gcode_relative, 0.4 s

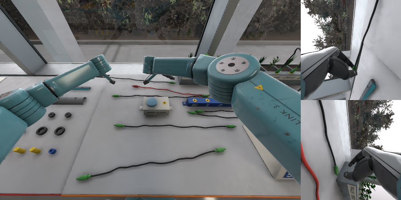R 709 -128 50, 6 -71 -71, 100 1 8, 11, tips 15 29 124, 15 67 126, 6 44 74. L 710 336 50, 5 71 -71, -100 -1 -8, 2, tips 15 -34 125, 17 -58 126, 7 -44 66. Base. Head 0 50. Camera 196 1 440, 64 0 -77, 0 -100 0

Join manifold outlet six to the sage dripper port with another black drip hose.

T1 G91 G1 X0.1 Y-0.2 Z0.5 A0.0 B0.0 C0.0 S11.1
T2 G91 G1 X0.0 Y0.0 Z0.0 A0.0 B0.0 C0.0 S0.0
M100 (base) 0.0 27.0 -0.8
